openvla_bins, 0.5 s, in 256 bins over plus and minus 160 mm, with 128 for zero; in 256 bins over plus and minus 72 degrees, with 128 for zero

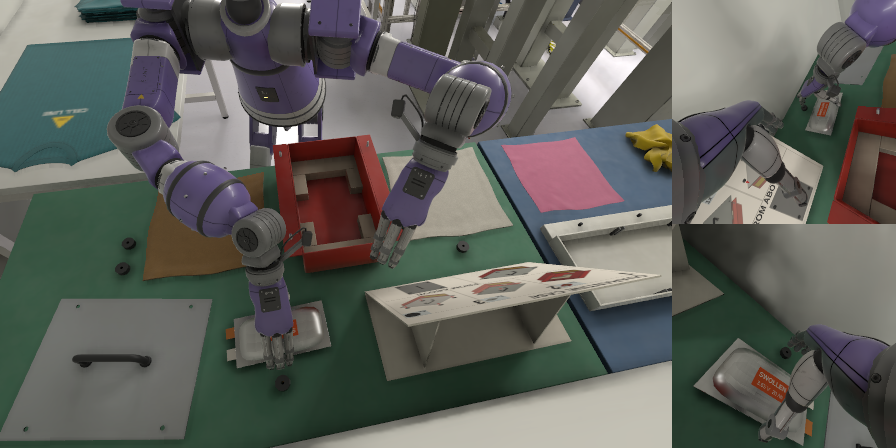R -110 206 655, -10 56 82, 22 82 -53, 96, tips 15 -22 117, 21 116 118, 4 117 120, -12 116 116. L 98 9 572, -3 53 85, 49 -73 48, 96, tips 15 12 123, 21 -106 124, 4 -106 125, -13 -107 122. Base. Camera 731, 2 -54 -84

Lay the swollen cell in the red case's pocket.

124 138 146 128 127 128 255 128 128 128 128 128 128 128 128 128 128 128 128 128 128 128 128 128 128 255 128 128 128 128 128 128 128 128 128 128 128 128 128 128 128
